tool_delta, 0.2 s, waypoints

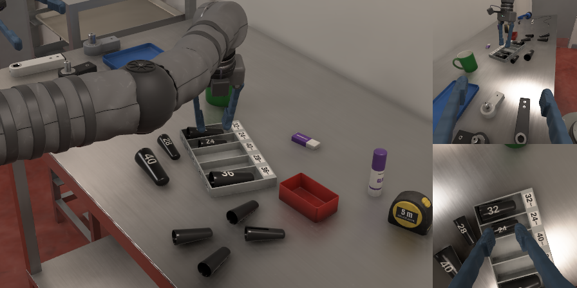R -1 744 1261, -4 96 28, 98 -1 17, 36. L -388 632 1489, 81 37 -46, -57 29 -77, 124. Camera 1668, 0 53 85, 100 -1 0

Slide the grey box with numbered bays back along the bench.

R495501494492501523479 L500500500
